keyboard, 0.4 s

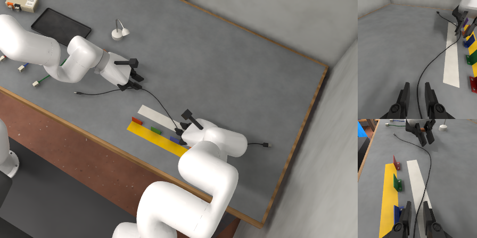R 120 1290 579, -57 67 48, 64 0 77, 22. L -61 1290 774, 77 63 -12, -15 0 -99, 28. Camera 2161, 7 90 43, 100 -8 0

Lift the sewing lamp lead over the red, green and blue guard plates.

R> f20 L> f20 s1
